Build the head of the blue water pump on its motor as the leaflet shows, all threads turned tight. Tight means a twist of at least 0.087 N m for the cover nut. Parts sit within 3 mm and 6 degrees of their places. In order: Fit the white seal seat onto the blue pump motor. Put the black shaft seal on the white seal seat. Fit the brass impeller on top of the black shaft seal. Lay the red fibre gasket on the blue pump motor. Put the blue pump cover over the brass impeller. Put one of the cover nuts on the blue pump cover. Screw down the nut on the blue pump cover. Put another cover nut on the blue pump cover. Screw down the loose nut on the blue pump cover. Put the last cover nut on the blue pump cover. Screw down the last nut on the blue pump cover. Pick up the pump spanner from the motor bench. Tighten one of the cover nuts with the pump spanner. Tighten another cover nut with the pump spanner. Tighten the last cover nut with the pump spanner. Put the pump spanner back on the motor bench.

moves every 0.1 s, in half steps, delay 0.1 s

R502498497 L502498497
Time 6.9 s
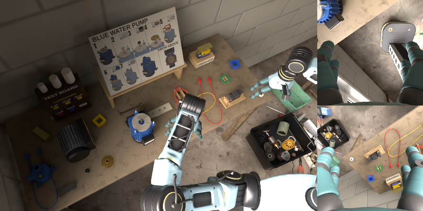C563 R624707370500600500400500508112t519434631i519566631m481566631r481434631e685666325 L537723334500600500600500492112t519566631i519434631m481434631r481566631e514666261

B502503503
B506509511
B511519521
B516528532
L490504503 B521537542
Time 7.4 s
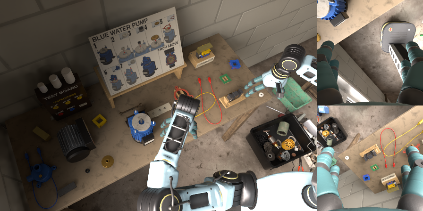C563 R615707373500600500400500504112t519434631i519566631m481566631r481434631e678666330 L530722333499600500600501496112t519566631i519434631m481434631r481566631e510666260

B525545550
B528551556
B529555561
B531558565
B532560567
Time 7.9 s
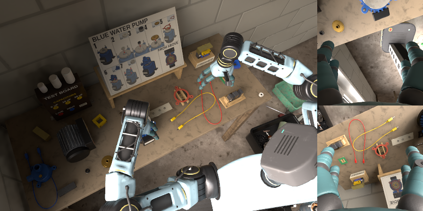C563 R564707384500600500401500483112t519434631i519566631m481566631r481434631e639666352 L489723327500600500599500516112t519566631i519434631m481434631r481566631e486666252

B531559566
B530557563
B528553559
B526547554
B523540546
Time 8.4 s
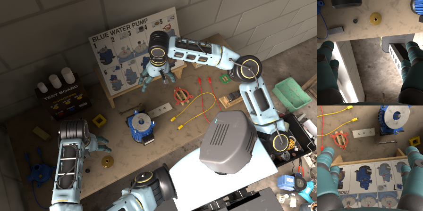C563 R505707381501600500408501461112t519434631i519566631m481566631r481434631e585666369 L445723309500600500592500539112t519566631i519434631m481434631r481566631e461666235

B519533537
B514524527
B508515517
hold
hold
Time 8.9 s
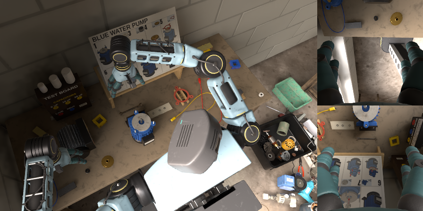C563 R478707376501600500413501451112t519434631i519566631m481566631r481434631e556666373 L427723298501600500587500549112t519566631i519434631m481434631r481566631e449666224

hold
hold
hold
hold
R501500498
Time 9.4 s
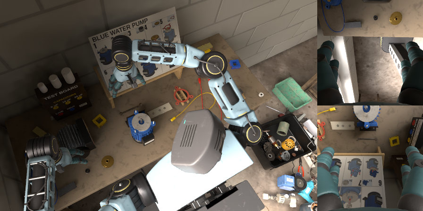C563 R479707376500600500413500451112t519434631i519566631m481566631r481434631e555666372 L427723298500600500587500549112t519566631i519434631m481434631r481566631e448666224

hold
hold
hold
hold
R503500500t500501500i500499500m500499500r500501500
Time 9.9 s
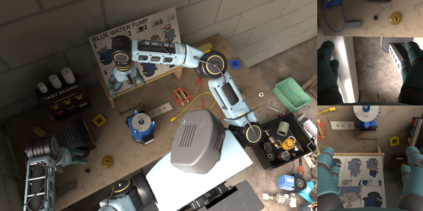C563 R480707376500600500413500451112t519434631i519566631m481566631r481434631e555666372 L428723298500600500587500549112t519566631i519434631m481434631r481566631e448666224

R513502502t500512500i500488500m500488500r500512500
R528506506
R546510509t500511499i500489499m500489499r500511499
R562516514t500511499i500490499m500490499r500510499
R586522522t500512500i500489500m500489500r500511500e582498541
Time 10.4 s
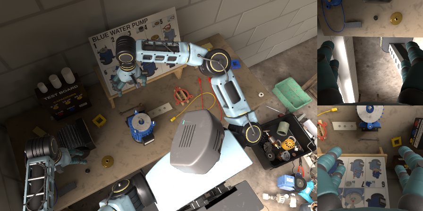C563 R484708377500600500413500451089t519448631i519553631m481553631r481447631e559666375 L427723298500600500587500549112t519566631i519434631m481434631r481566631e448666224

R607528527t500513500i500488500m500488500r500512500e602502543
R622532531t500513500i500488500m500488500r500512500e616506541
R628536533t500512500i500488500m500488500r500512500e621514535
R628536533t500510500i500488500m500488500r500512500e623520526
R628536533t500505500i500490500m500490500r500510500e620526517
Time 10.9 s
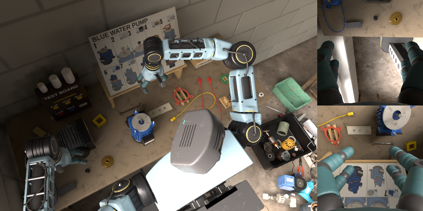C563 R508715384499600501413500451052t519468631i519536631m481536631r481464631e582666384 L428723298500600500587500549112t519566631i519434631m481434631r481566631e448666224

R628536533t500503500i500495500m500495500r500505500e621532508
R628536533t500504499i500494499m500494499r500506499e620538499
R628536533t500516496i500479494m500479494r500521494e619544491
R628536533t500506499i500490498m500490498r500510498e616548481
R628536533t500495501i500504501m500504501r500496501e612554473
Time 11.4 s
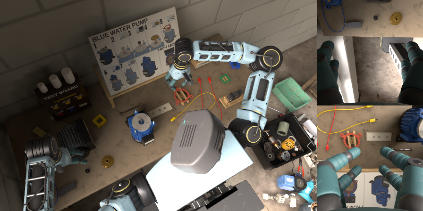C563 R535724391499600500413499451023t519480629i519519629m481519629r481481629e609674386 L428723298500600500587500549112t519566631i519434631m481434631r481566631e448666224

R628536533e609556464
R628536533
R628536533
R628536533
R628536533
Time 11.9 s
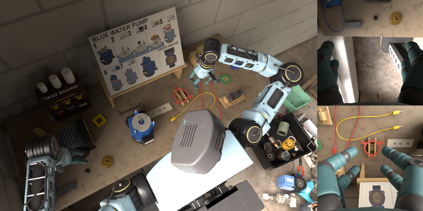C563 R562732398499600500413499451039t519472631i519527631m481527631r481473631e633687378 L428723298500600500587500549112t519566631i519434631m481434631r481566631e448666224

R628536533
R628536533
R628538533
R628536533
R628536533e534550433
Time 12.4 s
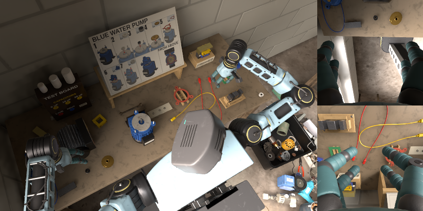C563 R590740406499600500413499451039t519472631i519527631m481527631r481473631e649702363 L428722298500600500587500549112t519566631i519434631m481434631r481566631e448666224

R628536533e524550441
R628536533e519542447
R628538533e515530454
R629538531e511522461
R628536533e508516469
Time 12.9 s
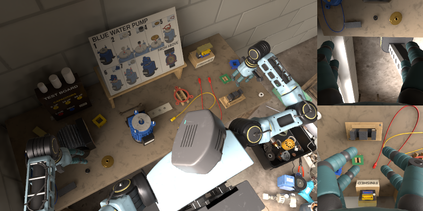C563 R617748413499600500413499451039t519472631i519527631m481527631r481473631e654712350 L428723298500600500587500549112t519566631i519434631m481434631r481566631e448666224

R626540531e505508479
R623546532e504506485
R616560529501500498500e502504491
R607574527e500502500
R595590523e498500506
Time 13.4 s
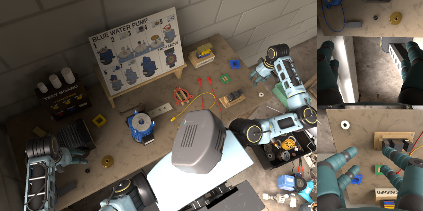C563 R645761421498600499413498451039t519472631i519527631m481527631r481473631e655714346 L428722298500600500587500549112t519566631i519434631m481434631r481566631e448666224

R582602521e496498512
R570608517e494496518
R559606514
R546586512
R534562508
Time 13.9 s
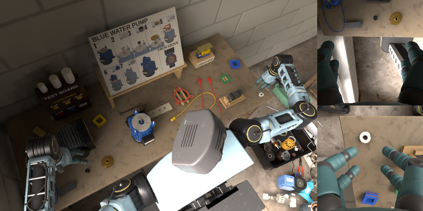C563 R660783425499600499413499451039t519472631i519527631m481527631r481473631e654712351 L428722298500600500587500549112t519566631i519434631m481434631r481566631e448666224

R521534505e495486514
Re498490506
hold
hold
hold
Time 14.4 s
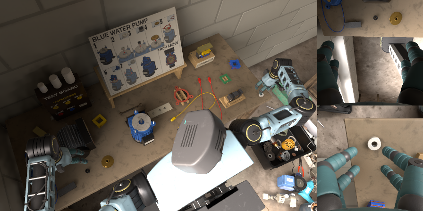C563 R663788426500600500413500451039t519472631i519527631m481527631r481473631e653711353 L428722298500600500587500549112t519566631i519434631m481434631r481566631e448666224

hold
hold
R500498497
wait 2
R495508494
R490518490e501492498
R488526489e500488503
R492528491e498486509
R496526495
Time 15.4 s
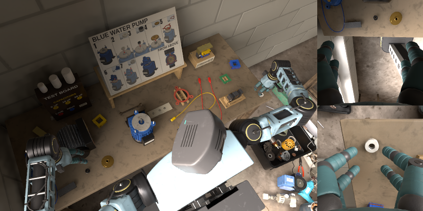C563 R662790424500600500413500451039t519472631i519527631m481527631r481473631e653710353 L428722298500600500587500549112t519566631i519434631m481434631r481566631e448666224

R500522497
R501514498
R500506500
hold
hold
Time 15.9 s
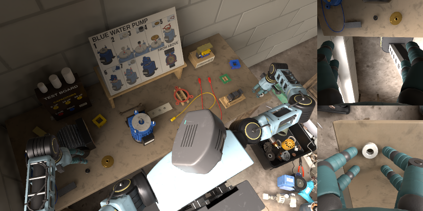C563 R661795424500600500413500451039t519472631i519527631m481527631r481473631e652709355 L428722298500600500587500549112t519566631i519434631m481434631r481566631e448666224

Rt500505500i500495500m500495500r500505500
Rt500510500
Rt500507500i500495500m500495500
Rt500504500i500495500m500495500r500505500
Rt500503500i500495500m500495500r500505500
hold
